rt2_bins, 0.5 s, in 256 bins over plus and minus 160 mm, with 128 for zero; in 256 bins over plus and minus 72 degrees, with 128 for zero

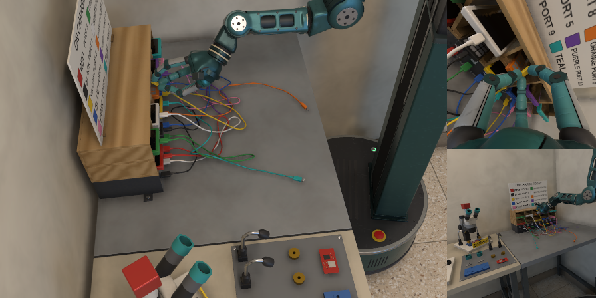R 585 196 177, 91 21 -34, 36 -80 47, 11, tips 0 -8 152, 19 11 155, -9 5 154. Base. Camera 245 1081 1058, 13 -61 -78, -99 -14 -6

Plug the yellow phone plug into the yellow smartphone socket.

0 123 127 140 128 128 128 249 128 119 132 128 128 128 128 128 128 128 128 128
